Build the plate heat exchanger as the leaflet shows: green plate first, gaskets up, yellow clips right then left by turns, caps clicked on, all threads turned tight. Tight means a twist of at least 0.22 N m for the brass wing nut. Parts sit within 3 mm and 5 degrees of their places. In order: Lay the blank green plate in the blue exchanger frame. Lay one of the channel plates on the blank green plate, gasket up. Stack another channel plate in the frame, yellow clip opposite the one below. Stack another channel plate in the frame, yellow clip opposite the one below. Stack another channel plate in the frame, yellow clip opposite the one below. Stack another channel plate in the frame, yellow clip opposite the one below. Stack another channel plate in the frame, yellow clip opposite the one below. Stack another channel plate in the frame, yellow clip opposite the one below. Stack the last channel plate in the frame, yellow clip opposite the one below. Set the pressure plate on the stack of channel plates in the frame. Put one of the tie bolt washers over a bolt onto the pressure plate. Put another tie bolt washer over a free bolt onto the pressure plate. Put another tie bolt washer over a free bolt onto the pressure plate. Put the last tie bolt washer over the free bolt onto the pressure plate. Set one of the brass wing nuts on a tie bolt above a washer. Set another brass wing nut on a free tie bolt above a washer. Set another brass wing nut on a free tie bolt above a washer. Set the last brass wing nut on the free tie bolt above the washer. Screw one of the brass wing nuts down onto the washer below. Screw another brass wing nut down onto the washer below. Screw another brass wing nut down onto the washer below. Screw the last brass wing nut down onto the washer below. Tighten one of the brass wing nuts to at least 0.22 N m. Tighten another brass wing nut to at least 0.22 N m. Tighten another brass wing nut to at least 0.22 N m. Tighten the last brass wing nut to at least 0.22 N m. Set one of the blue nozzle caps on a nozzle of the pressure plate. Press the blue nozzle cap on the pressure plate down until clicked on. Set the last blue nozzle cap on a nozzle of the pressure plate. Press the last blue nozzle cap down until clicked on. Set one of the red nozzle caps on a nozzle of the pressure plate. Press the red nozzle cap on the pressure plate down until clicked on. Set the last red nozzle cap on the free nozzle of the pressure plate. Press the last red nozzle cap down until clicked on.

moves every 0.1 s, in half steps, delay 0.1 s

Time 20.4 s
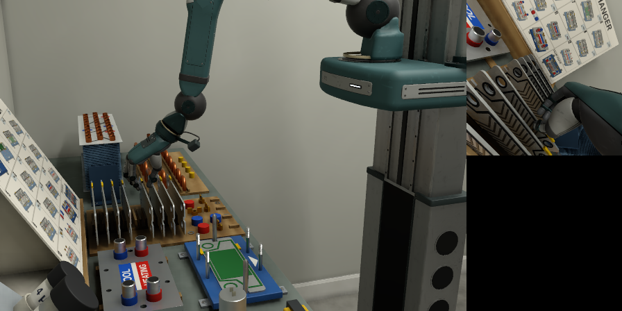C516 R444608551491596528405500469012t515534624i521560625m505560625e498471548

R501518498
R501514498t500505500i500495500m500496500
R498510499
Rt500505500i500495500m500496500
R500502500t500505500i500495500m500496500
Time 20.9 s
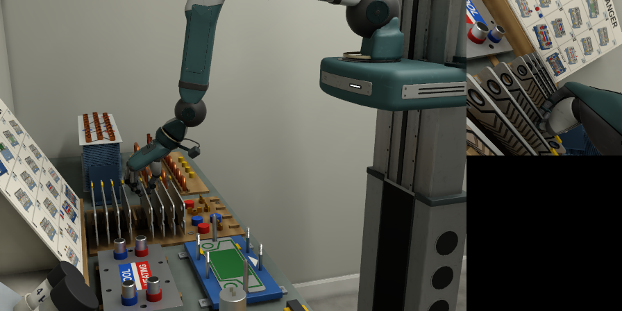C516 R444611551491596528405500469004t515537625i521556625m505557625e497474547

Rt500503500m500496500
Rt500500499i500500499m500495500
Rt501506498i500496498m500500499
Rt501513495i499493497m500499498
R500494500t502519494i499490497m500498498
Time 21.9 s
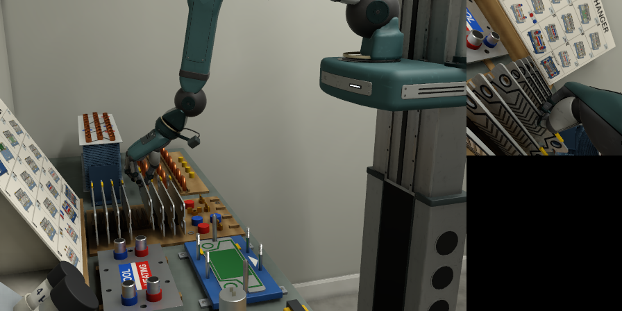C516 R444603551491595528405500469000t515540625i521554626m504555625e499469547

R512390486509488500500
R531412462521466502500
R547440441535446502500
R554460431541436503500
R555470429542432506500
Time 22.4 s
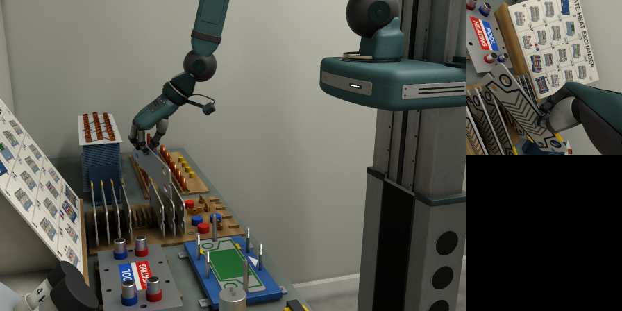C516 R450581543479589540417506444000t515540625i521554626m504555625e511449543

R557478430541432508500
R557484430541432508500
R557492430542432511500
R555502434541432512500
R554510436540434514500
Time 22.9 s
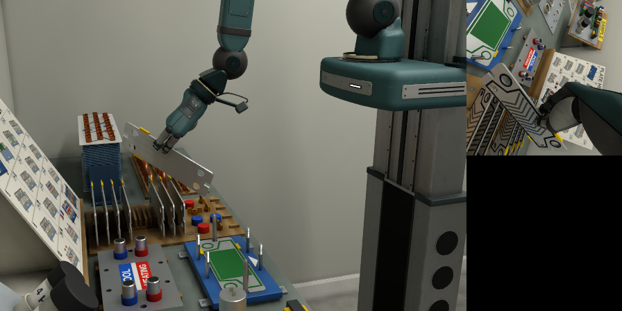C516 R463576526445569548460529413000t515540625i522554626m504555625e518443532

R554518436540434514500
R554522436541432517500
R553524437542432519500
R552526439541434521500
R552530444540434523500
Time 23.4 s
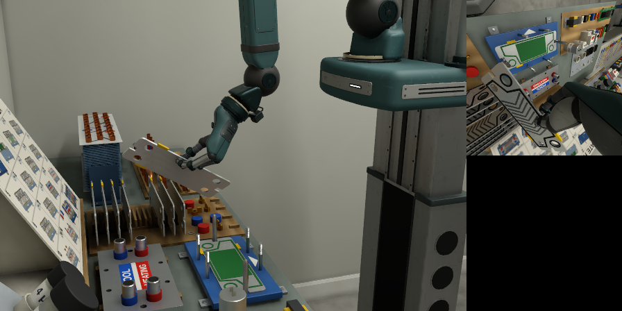C516 R475580509414544526505558419000t515540625i522554626m504555625e517448519

R556534448539436525500
R562542455540436527500
R564550463540436527500
R568558470541436530500
R569564475540438532500
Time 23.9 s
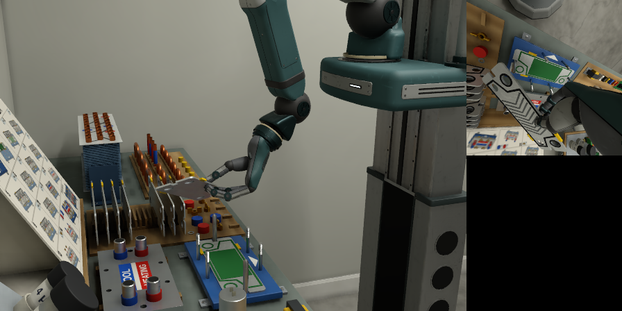C516 R490590496403520484526586455000t515540625i522554626m504555625e513465503

R569564480535442532500
R561558482532448530500
R548544486524460524500
R531528492517474515500
R518516496509484509500
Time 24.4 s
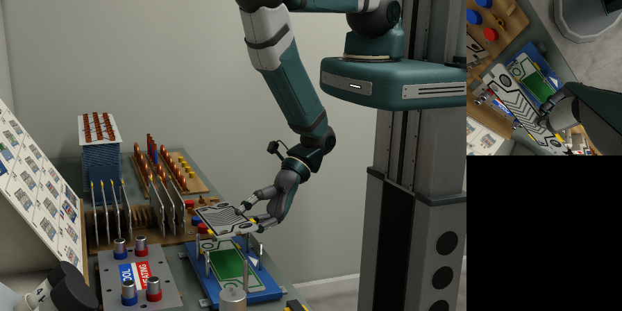C516 R505603490416507447515598490000t515540625i522554626m504555625e511492489

hold
R502502501502498501500
hold
hold
R501506498497504496500
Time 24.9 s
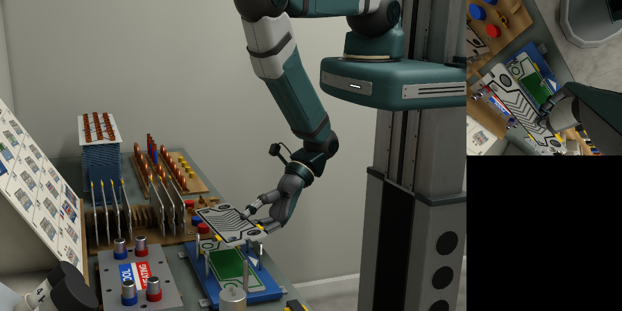C516 R506604490418507443512599494000t515540625i522554626m504555625e512496488

R501514498494506495500
R503522499496504495500
R500528500
R500532500
R500532500t501512496i499491497m500496498
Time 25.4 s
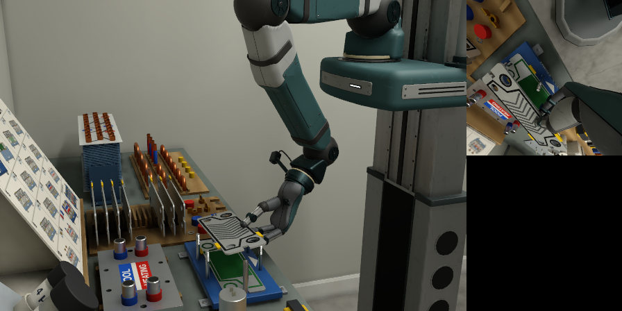C516 R507609489417508445515598491000t515540625i522554626m504555625e512500487

R500524500505500494500t500504499i500497499m500499499
R498514499511500488500t500499500i500501500m500501500
R498508499513500484500t500497500i500503500m500503500
R498508499515500483500t500496500i500505500m500505500
R499516497517500480500
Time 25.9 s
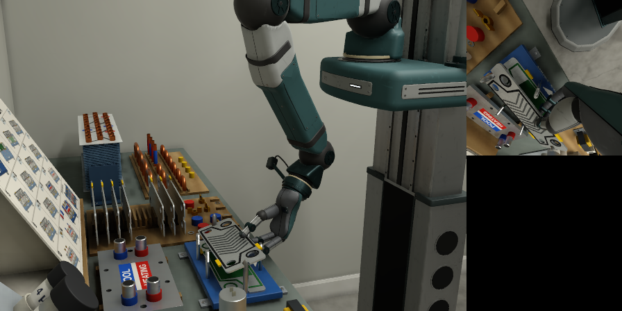C516 R506615489418518446523597498004t515538625i522556626m504557625e512500487

R499524497518500478500t500497500
R497522496522500475500m500499500
R496514495526500473500m500499500
R494508495527500469500
R494508495527500469500
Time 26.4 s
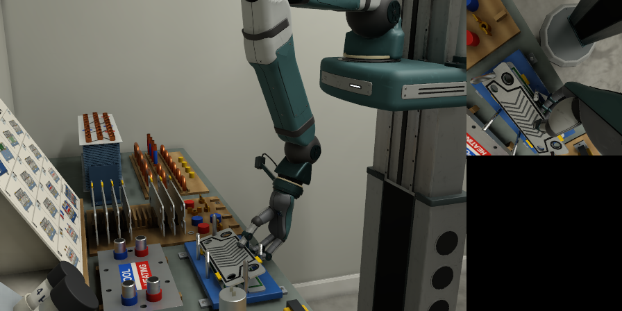C516 R506620489425545451543589515010t515534625i522560626m504559625e513489488

R494508495527500469500
R496508495527500469500
R501504498523500474500
R508502502517498480500
R512502502515498483500m500499500
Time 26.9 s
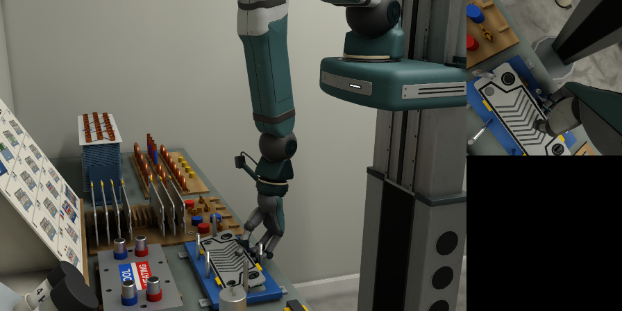C516 R506623488440571464563570533010t515534625i522560626m504559625e516478490

R512504502515498485500
R509504500512498486500
R506502501510498489500i500501500
R504500502506500492500
R500500500m500501500
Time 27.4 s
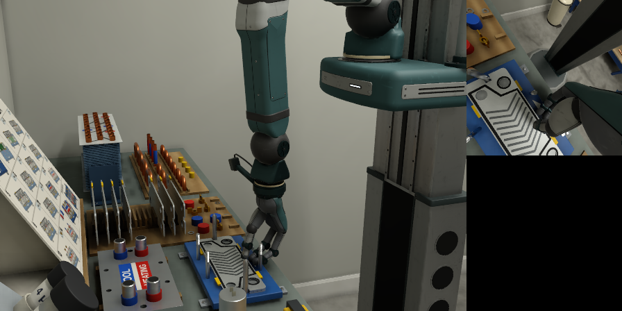C516 R509624489449581471570559541010t515534625i522560626m504559625e517476489

hold
R500500500i499499500
R502498501
R502484501
R502464501
R501432503500502500500
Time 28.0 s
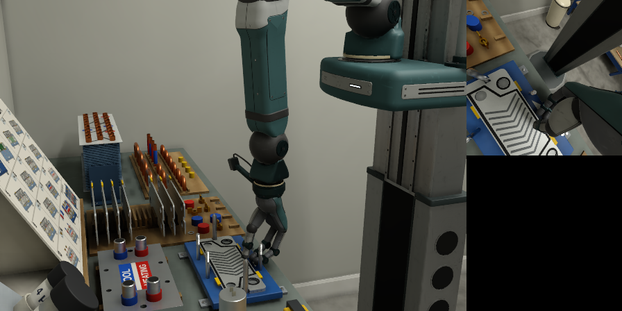C516 R509623489450582472570558541010t515534625i521559626m504559625e517475489

R497408505499508502500
R476412512495532506500
R453434521493556510500
R435454525490572511500
R431466525487578511500
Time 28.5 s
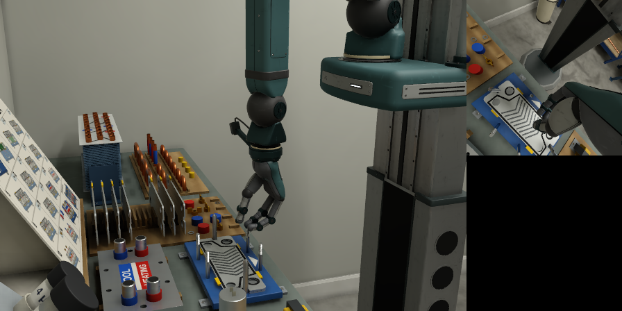C516 R505604492442579480575561524010t515534625i521559626m504559625e522457497

R428470526486578510500
R427470527486578510500i500501500
R426474529484578510500
R423478532482578509500
R421484535482576509500
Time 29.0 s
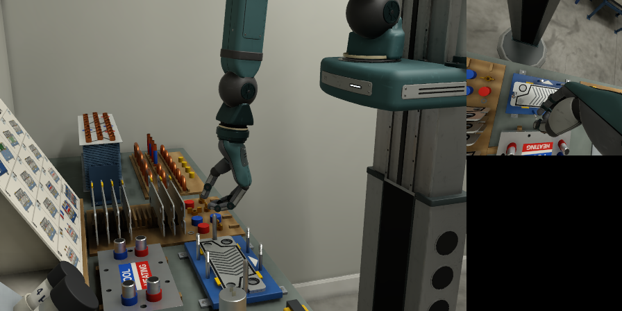C516 R486596500433573516565567466010t515534625i521560626m504559625e518452508

R419488539482576509500
R420492542479576509500
R417494542477576509500
R416494544477576510500
R413492545475576509500
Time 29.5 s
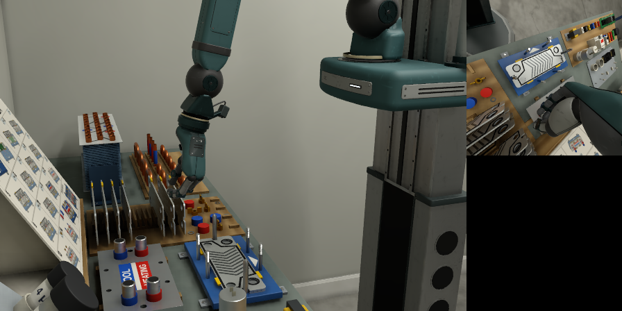C516 R466593510449574544521561423011t515534625i521560626m504559625e513453519

R415492546474574511500
R414492548472574510500
R413492550471574512500
R413494550469572511500
R413498550468570513500
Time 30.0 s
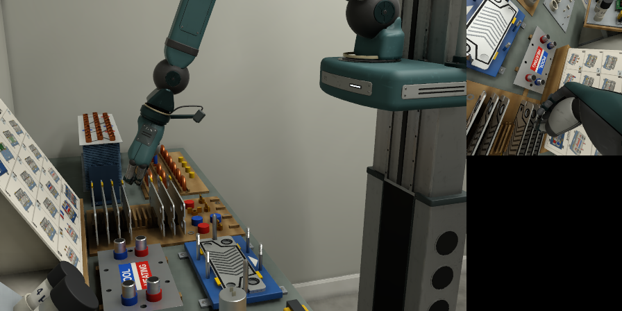C516 R445592523476582551461540417011t515534625i521560626m504559625e507457529

R412506551466570514500
R415526550465568516500
R418544550465566516500
R429556544468556513500
R443556536474544511500
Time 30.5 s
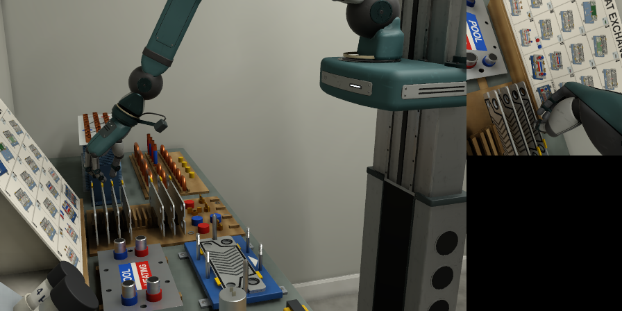C516 R424596535493594534415512449011t515534625i521560626m504559625e499469538

R461544523481530510500
R477528513487520507500
R490512506
hold
R500500500
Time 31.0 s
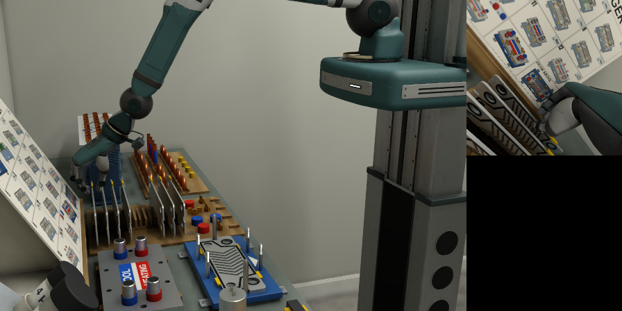C516 R415606540494598521404500471011t515534625i521560626m504559625e495481542

hold
hold
R501506498
R501512498
R502518496
R502520496499500502500
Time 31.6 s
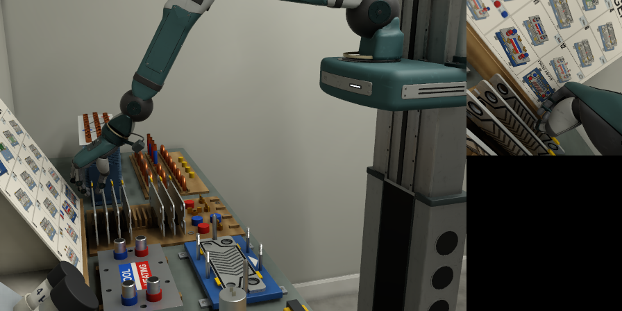C516 R415607540494598521404500471011t515534625i521560626m504559625e494482542

R502520496
R501514498t500506500i500494500m500495500
R498508499
Rt500507499i500493499m500495500
R500502500i500494499m500495500
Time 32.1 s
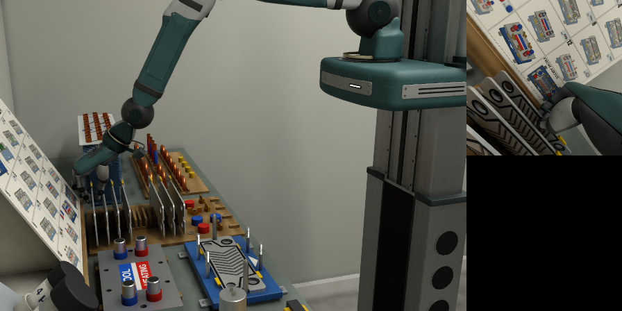C516 R415611539493598520404499471002t515538625i521555626m504556625e494485541

Rt501506498i500496498m500499499
Rt501512496i500493497m500498498
Rt502518493i499491496m500497497
Ri499489496m500495498
R500492500
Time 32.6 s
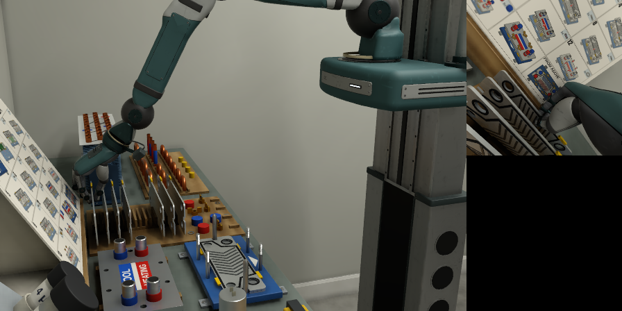C516 R415611539493598520404499471000t515540624i521554625m504555625e493485541

R500478500
R500456500m501495497
R500438500501500498500
R502414501
R501388498
